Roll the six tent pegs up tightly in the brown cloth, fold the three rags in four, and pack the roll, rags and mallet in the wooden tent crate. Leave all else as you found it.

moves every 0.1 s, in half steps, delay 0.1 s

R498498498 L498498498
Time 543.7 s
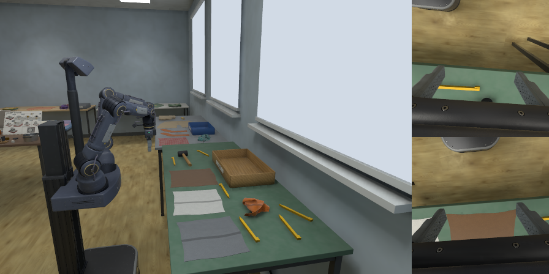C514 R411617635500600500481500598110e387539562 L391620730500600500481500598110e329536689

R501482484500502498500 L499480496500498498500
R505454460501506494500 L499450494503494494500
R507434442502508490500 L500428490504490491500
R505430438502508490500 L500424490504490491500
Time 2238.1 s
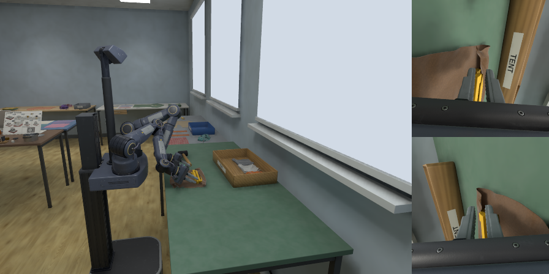C514 R486661610584551518450586490021e416585659 L471660667584551518550414511015e443563689

R473480493495500530500 L482482497495500530500
R474482495495500530504 L480482496493500529504
R472486497495500530500 L478486500493500529500
R472486497495500530505 L476486500495500530504
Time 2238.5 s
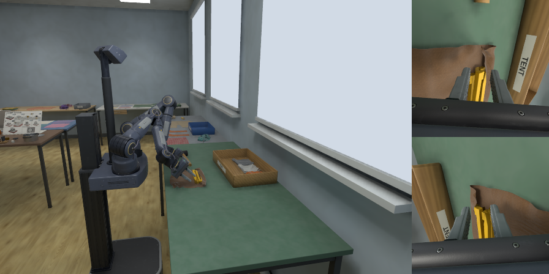C514 R480657609571569515433573487031e415566655 L467657667571569515567427514031e434549696

R472486497493500529500 L474486499495500530500e452452520
R472486497493500529504 L474484497493500529505e452456518
R472486497494500531500 L476484500492500531500e453460512
R474486497495500528500 L478486498495500528500e462466505
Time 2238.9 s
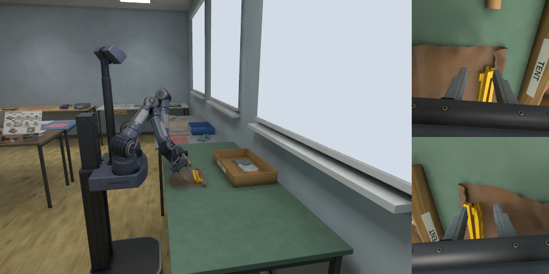C514 R475654608554583512418556484040e413546643 L462654667554583511581445517040e423538700

R484490497495498515500 L487490496497500518500
R492496499497498506500 L492496499
R498500500500500502500
R498500500 L498500502
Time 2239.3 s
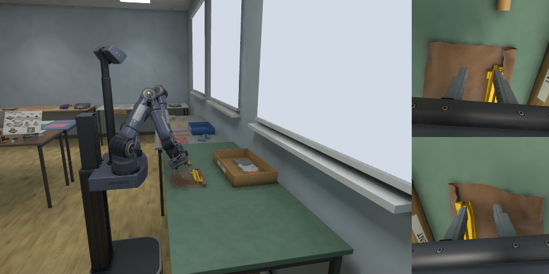C514 R471652608543590509412544482040e413534631 L459652666542590509588457519040e418533701

hold
hold
hold
R514508503501500492497 L514508501501500492496
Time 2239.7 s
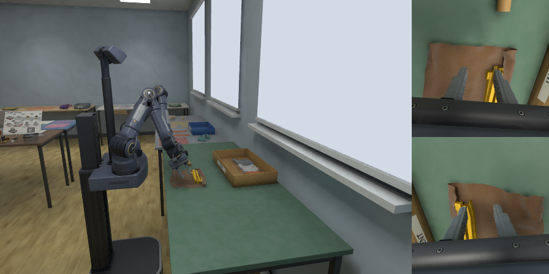C514 R471652608543590509412544482040e414534631 L459652667542590509588457519040e418533701

R528516505503500484494 L528518501503500482492
R535522506504500478500 L536522503504500478500
R535520506504500478491 L535520500504500478489
R534518504504498478500e513578553 L535520500504500480500
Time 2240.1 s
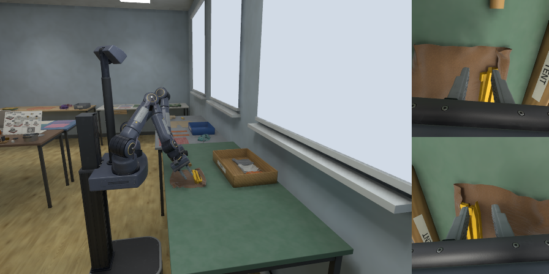C514 R476655609551585511416552483034e415544641 L464655667551585511583448518032e424538700

R534518504504498480500e512578547 L535520500506500481500
R534518504504500478500e511578541 L534518502506500481500
R533518506506500477500e512578535 L535518500504502480500
R532520504506500477500e510580532 L534520502503500482500
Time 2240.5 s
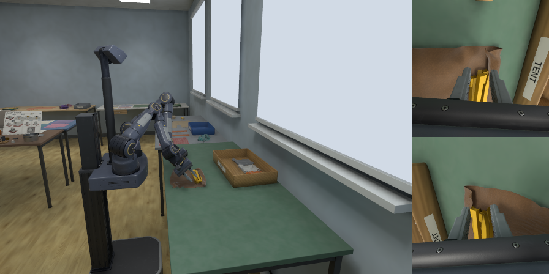C514 R484659610563576513425565484031e418560651 L472660667563577513575436516029e432547698

R528518503504500478500 L530518501503500484500
R518512501503500486500 L518512501
hold
hold
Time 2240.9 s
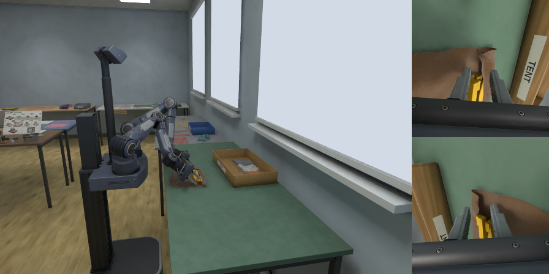C514 R490663611573566515435575486031e419575656 L478664668570570514568428514029e437554697

hold
hold
hold
R502500500500500502500 L502500500500500502500
R506504501499500506500 L506502501499500504500
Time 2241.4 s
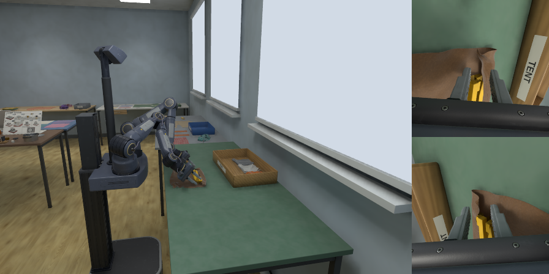C514 R490663611573566516435575486031e420575656 L478664668570570514568429514029e437554697

R508504501499500508500 L508504501499500506500
R506504499499502508500 L508506499499500508500
R506504501499502506500 L508506501499500508500
R506506501499500506500 L508504501499500506500
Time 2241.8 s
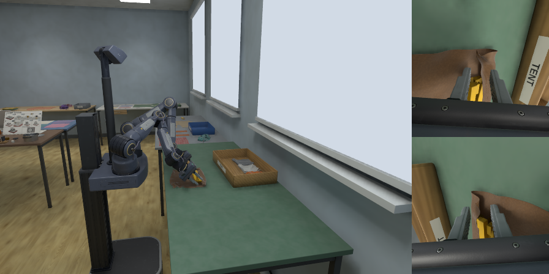C514 R492664612570570514431571486031e421572654 L480665668567573513572432515029e436553698

R506506501499500508500 L508504501499500506500
R508504501499500508500 L506504499499500506500
R508504501499500506500 L508502499499500506500e499500504
R506502499499500506500 L508502501499500508500e497496504
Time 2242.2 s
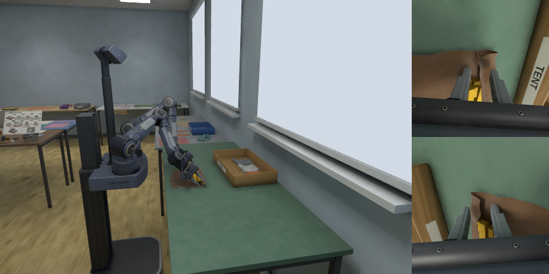C514 R494666612566574514428567485031e424569652 L482666669563576513575436516029e436553698

R508500501499500506500 L508502501e498498502
R508500501499500504500 L508500501499500504500e498496500
R508500501 L508500501
R494500499 L496500499
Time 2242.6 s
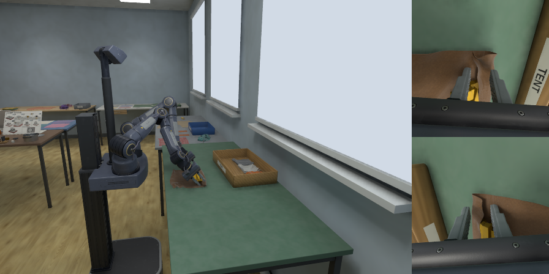C514 R496666613563576513425565485031e426566649 L484667669560579512578439516029e435552698

R491500496
hold
hold
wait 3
R502498500500500502500 L500498498
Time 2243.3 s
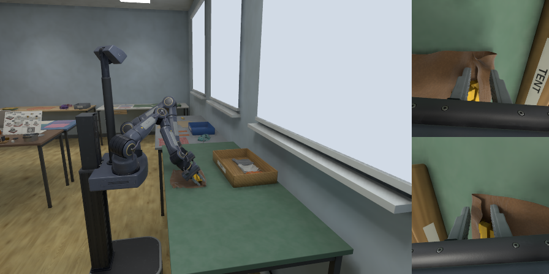C514 R495666612563576513425565485031e426566649 L484667669560579512578439516029e435552698

R506498501 L504498499502498500500
R508498499 L508498499
R506498499 L508498499500500500500
R506498501 L508498501
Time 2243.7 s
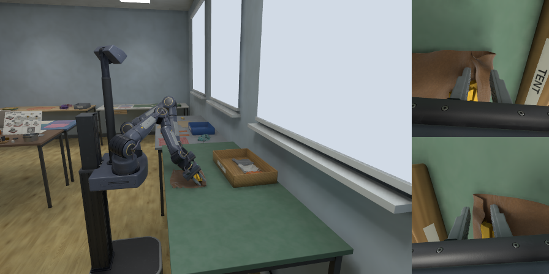C514 R496666612563577513425564484031e426565648 L485667669560579513578439516029e436552697

R506498501 L508498501
R508498501 L508498501
R508498501 L508498499
R508498501 L508498499
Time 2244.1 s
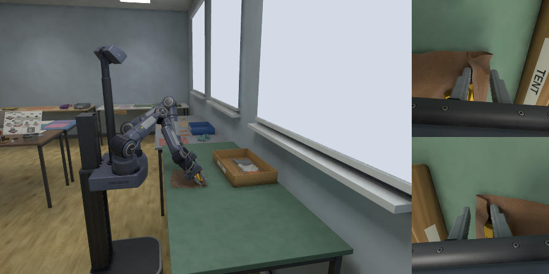C514 R498666613563577513425564484031e427565648 L487667669559579513578439516029e436552697

R506498501 L506498501
R506498501 L506498501
R504500501 L506498501
R502500500
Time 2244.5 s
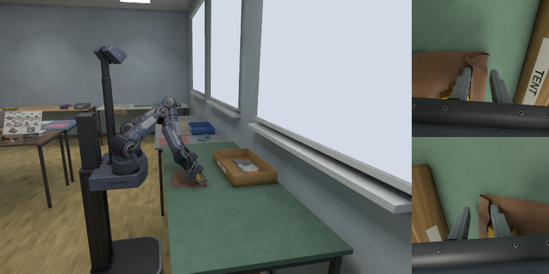C514 R500666613563577513425564484031e428564647 L489666670559579513578439516029e436552697

hold
R498498498
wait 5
R498498500500500500495 L498498498500500500495
hold
hold
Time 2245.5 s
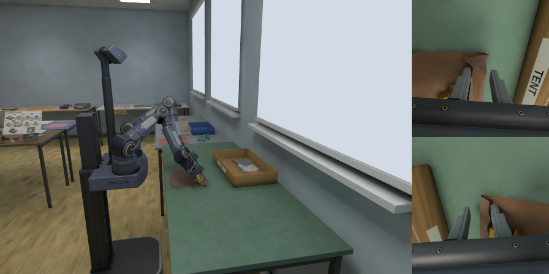C514 R500666613563577513425564484031e428564647 L489666670559579513578439516029e436552697

L498498500
hold
hold
R498500500500500500496 L498498500500500500496
R496502499 L496500499
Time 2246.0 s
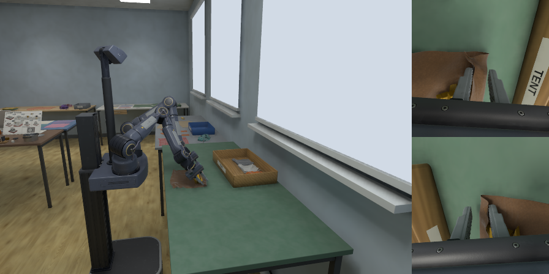C514 R500666613563577513425564484026e428564647 L489666670559579513578439516024e436552697

R496502499500500500495 L496502499500500500496
R496502497 L496502499
R496502497500500500496 L496500497500500500496
R494502499 L494502497
